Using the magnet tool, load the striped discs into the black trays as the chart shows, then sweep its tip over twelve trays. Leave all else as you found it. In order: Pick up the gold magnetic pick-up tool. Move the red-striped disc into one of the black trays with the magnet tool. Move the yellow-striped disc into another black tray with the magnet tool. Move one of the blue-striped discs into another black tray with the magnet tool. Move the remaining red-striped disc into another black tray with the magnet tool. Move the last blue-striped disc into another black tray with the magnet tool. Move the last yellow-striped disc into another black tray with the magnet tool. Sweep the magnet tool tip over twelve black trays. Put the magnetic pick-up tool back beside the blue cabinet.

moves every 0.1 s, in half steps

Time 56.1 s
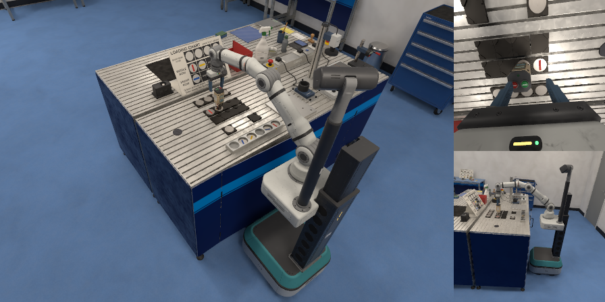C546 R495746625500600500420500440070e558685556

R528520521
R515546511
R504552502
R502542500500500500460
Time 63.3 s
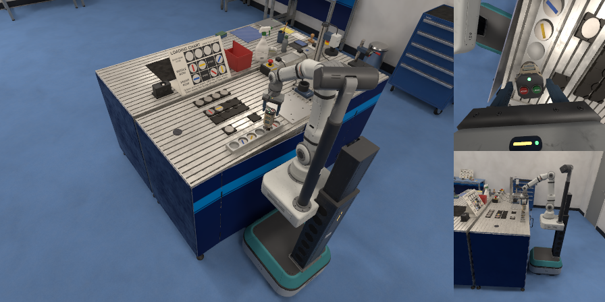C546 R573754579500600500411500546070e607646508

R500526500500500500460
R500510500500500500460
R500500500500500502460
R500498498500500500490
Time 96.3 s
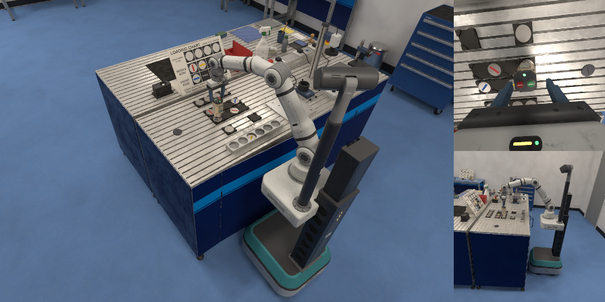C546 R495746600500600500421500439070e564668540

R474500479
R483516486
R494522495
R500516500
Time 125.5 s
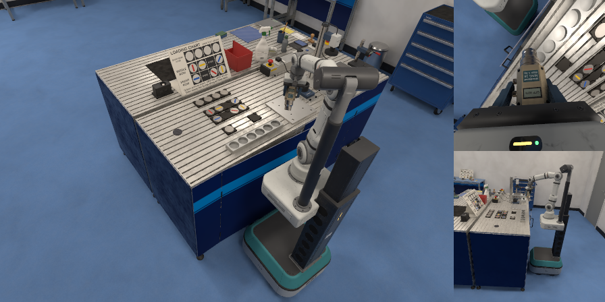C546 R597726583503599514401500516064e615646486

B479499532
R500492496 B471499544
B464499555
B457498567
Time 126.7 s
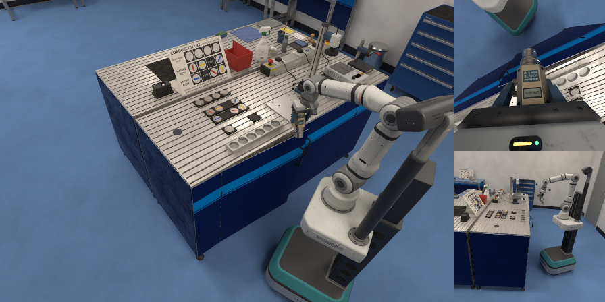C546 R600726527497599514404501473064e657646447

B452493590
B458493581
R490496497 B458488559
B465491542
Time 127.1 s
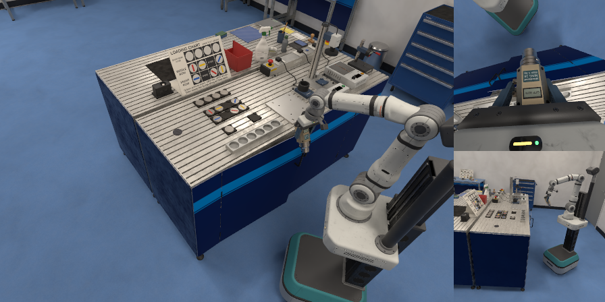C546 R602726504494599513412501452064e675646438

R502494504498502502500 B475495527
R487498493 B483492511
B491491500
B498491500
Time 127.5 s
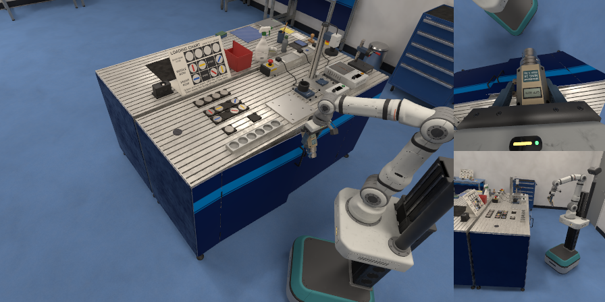C546 R606726497492599511415499448064e682646435

B504491504
B510491513
B517492526
B523492540
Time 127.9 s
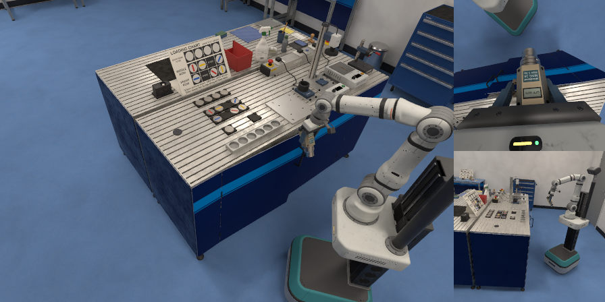C546 R602726498492599512415500448064e677646436

B529494556
B535495572
R500494498 B540497585
R496494496 B545499595
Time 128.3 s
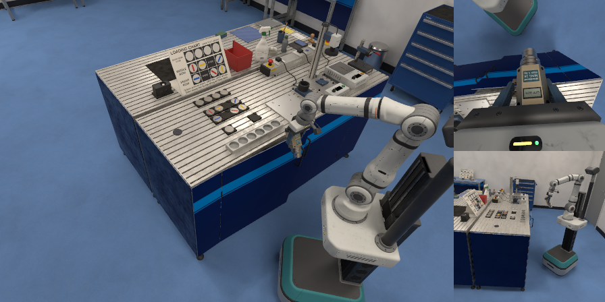C546 R584726494492599511419500442064e664646438

B549501602
R500494498500498500500 B553503609
B556505612
B559507615
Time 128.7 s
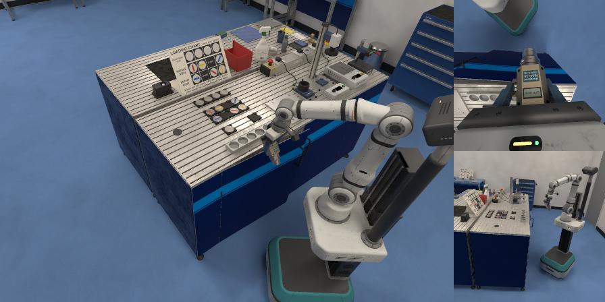C546 R556726481490599510430500429064e644646439

B561510616
B561512611
B560512607
B559515599
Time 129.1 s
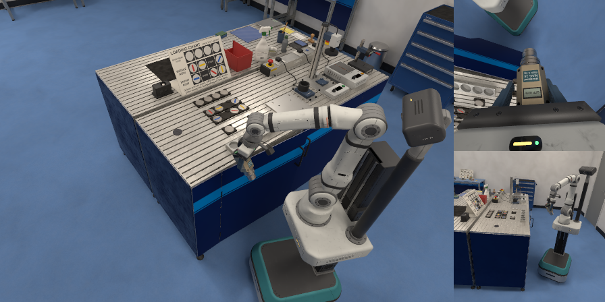C546 R525726456488599507449500414064e621646436

B560518585
B554515571
B549513561
R507490511 B547517545
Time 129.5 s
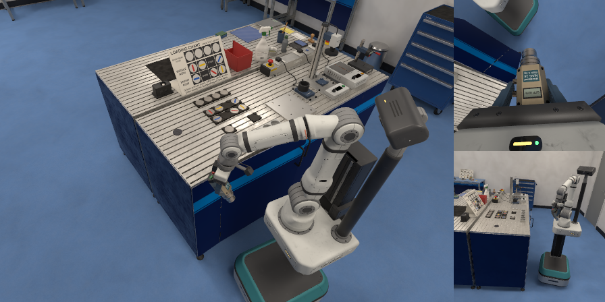C546 R502726426487599504470500405064e599646428

R499494490500502500500 B541518540
B533516537
B528518528
B523520520
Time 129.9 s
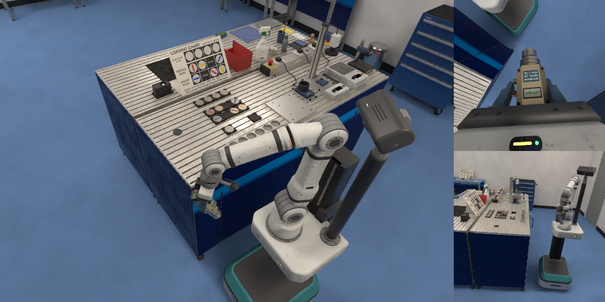C546 R489726408487599502480500402064e585646420

B516520516
B511521508
R504492504 B505522497
hold
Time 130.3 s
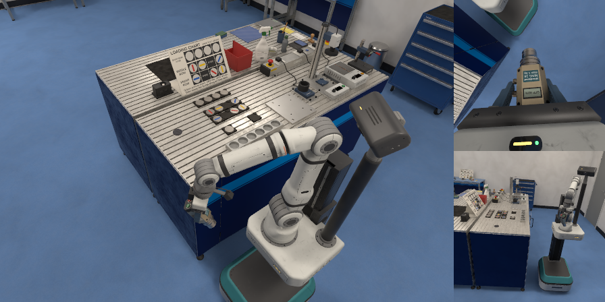C546 R484726397486599502486500401064e581646417

B501522490
B504522490
B507521487
B510521482
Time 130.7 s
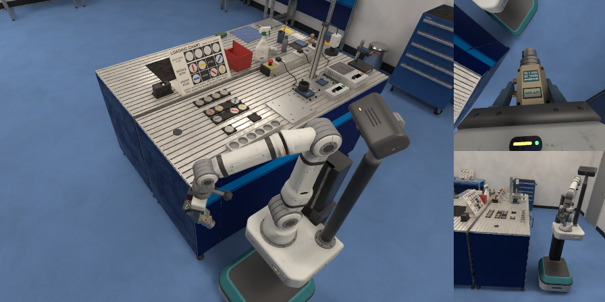C546 R483726397486599502485500401064e579646416

B513521477
B515521471
R500494500 B518520464
B521519456
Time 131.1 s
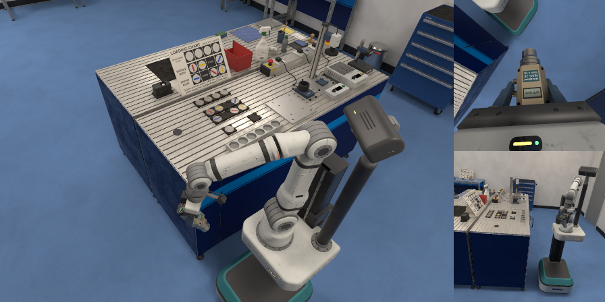C546 R478726393486599502485500401064e574646412

B524519448
R500494500 B526518443
B528517439
B531516435
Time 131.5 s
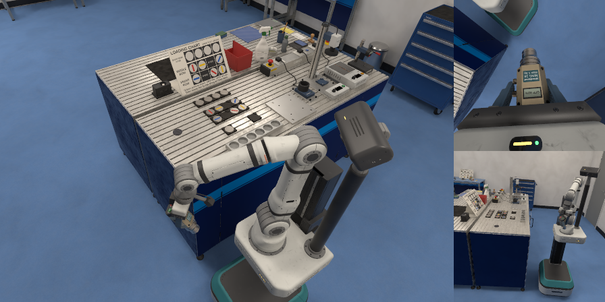C546 R468726392486599503481500402064e565646406

B534514431
B536513427
R500494502 B537512425
R502494502 B539510422
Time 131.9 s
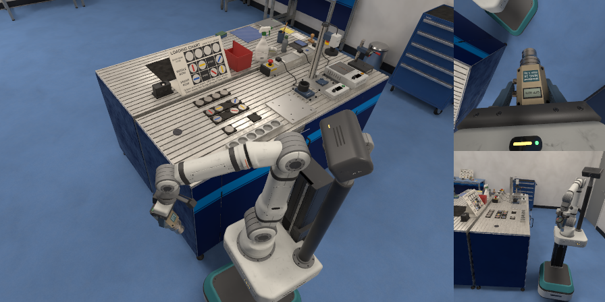C546 R454726392487599504473500404064e552646398

B541508421
B543507418
B545505415
B547503413
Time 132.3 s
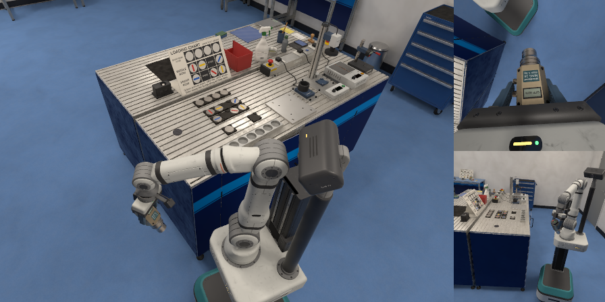C546 R438726394487599505463500407064e535646390

B549501412
B550499410
B552496409
B554495412
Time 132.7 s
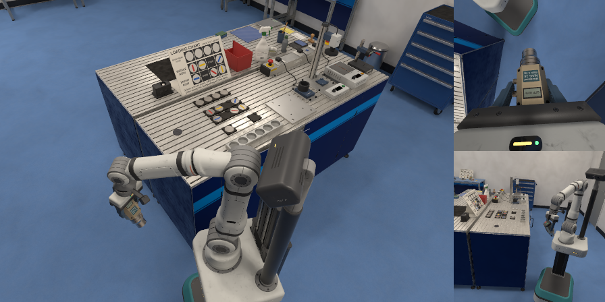C546 R419726401488599507451500413064e515646384

B555494414
B557492416
B559489419
B560489422
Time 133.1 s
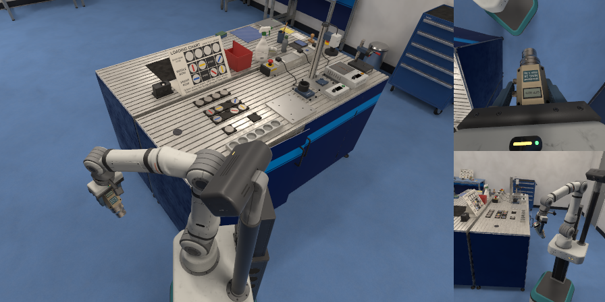C546 R399726413489599509437500422064e491646380

B560489428
B561487434
B563485440
B560488445
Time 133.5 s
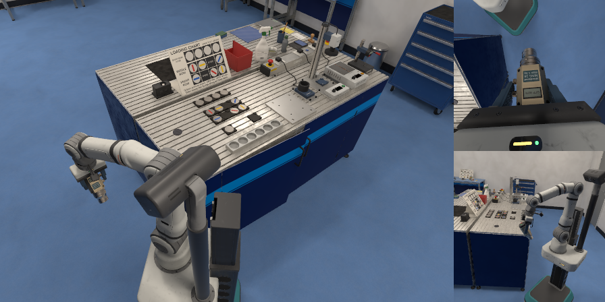C546 R379726430491599510424500435064e464646380

B562486449
B564484455
B564486456
B564486453
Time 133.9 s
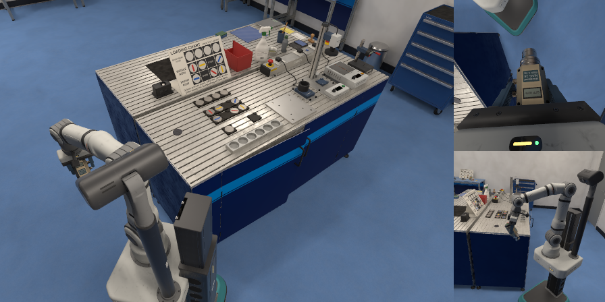C546 R362727446493599511415500448064e438646384

B566485451
B565484448
B563485447
B563483448
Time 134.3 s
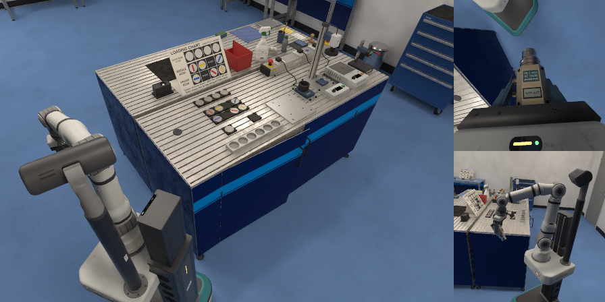C546 R346726465495599513408500461064e412646392

B563482451
B561482449
B560482448
B561480453
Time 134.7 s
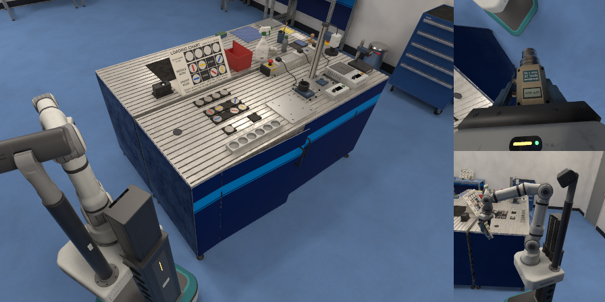C546 R333726485496599514403500475064e388646404

B559480453
B555480452
B554479455
B553478459
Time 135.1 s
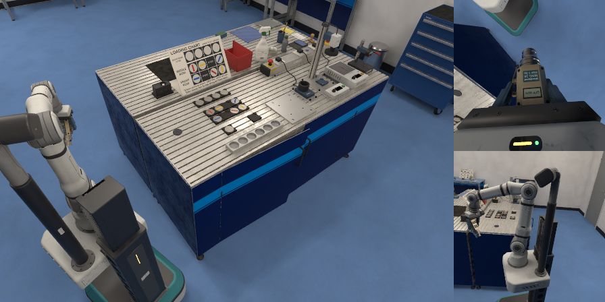C546 R324726506498599514401500488064e367646418

B551478458
B550477457
B548476459
B546476462
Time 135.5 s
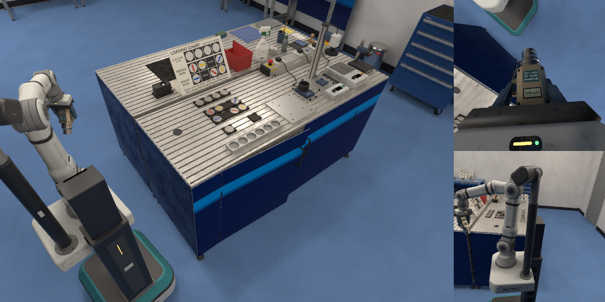C546 R318726527500599514400500501064e349646434

B543476463
B542475466
B540474467
B538474469
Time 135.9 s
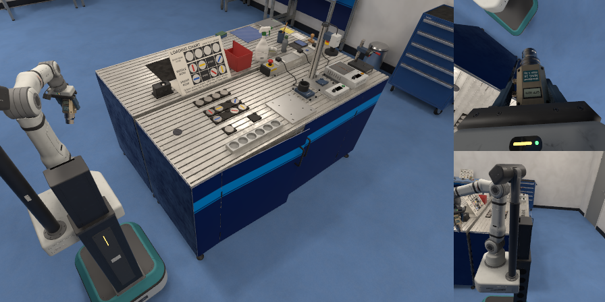C546 R315726545502599514401500512064e336646449

B536474473
B534473476
B532473477
B531473480
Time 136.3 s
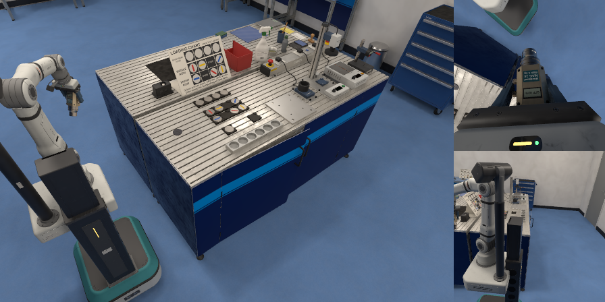C546 R315726558503599513402500520064e327646462

B529472483
B528472485
B525472487
B524472491
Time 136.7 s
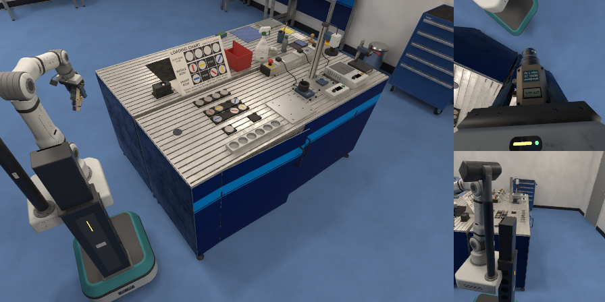C546 R316726570504599513404500528064e321646472

B522472494
R500494500 B519472496
B516472499
B515471502
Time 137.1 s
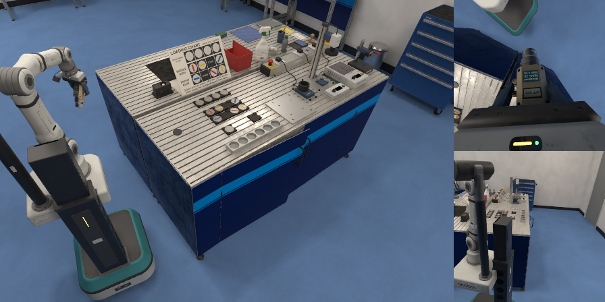C546 R317726576504599513405500533064e317646478

B513471506
B511471509
B508471510
hold
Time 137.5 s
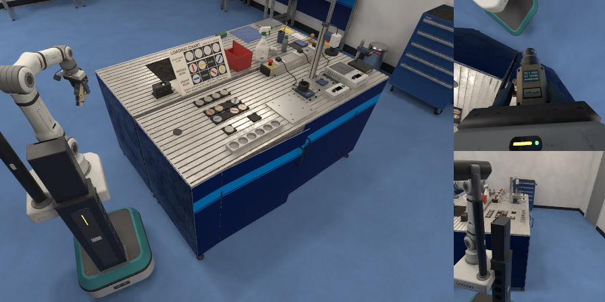C546 R317726579505599513406500533064e316646481

hold
hold
hold
hold
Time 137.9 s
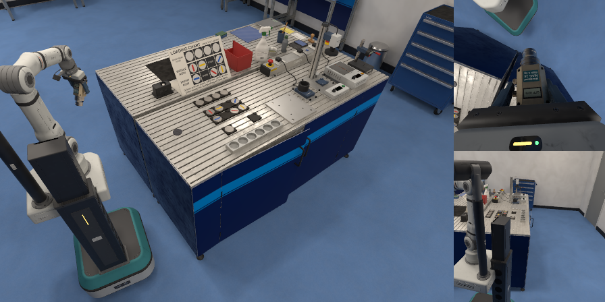C546 R316726579504599513405500533064e316646481

R512498501496498500500 B500500500
R526506504492494499500
R553518509486486499500
R571528519480480496500
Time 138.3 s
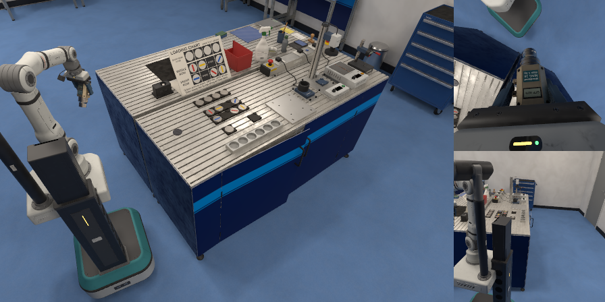C546 R322728578504600508404502528064e316646485

R590538525473476493500
R604542522471472493500
R612544525468470495500
R612546527466470495500
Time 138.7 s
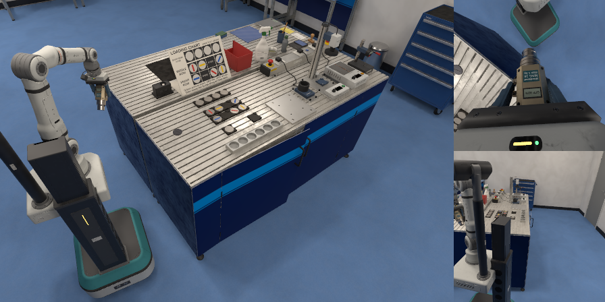C546 R342738584508599488401509508064e319647506

R614546527467472493500
R614544525467470493500
R614544525467470493500
R614544527467470493500
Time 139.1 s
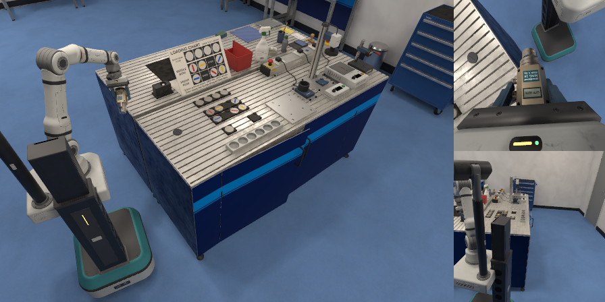C546 R366749590517593467402512484064e329654529

R614544527467470493500
R614542527467470493500
R616542527467470493500
R616542529467470493500
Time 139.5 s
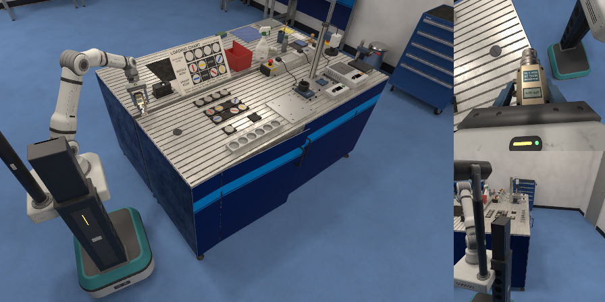C546 R390759595529582451409509461064e340667548

R612542529469472493500
R604538526471474493500
R584536522474478496500
R561536516480482496500
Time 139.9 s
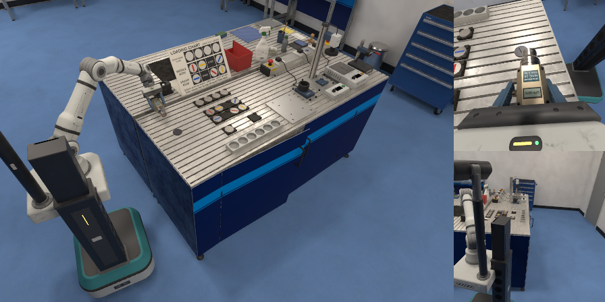C546 R412768600541570442417502444064e350683561

R535546509
R514552503494496497500
R502544500
R498530502498498498500
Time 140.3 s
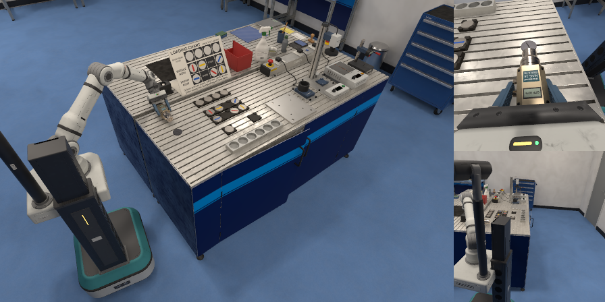C546 R417779601545566440420499440064e354691566

R498518500
R498514500
R498510500
R498508500
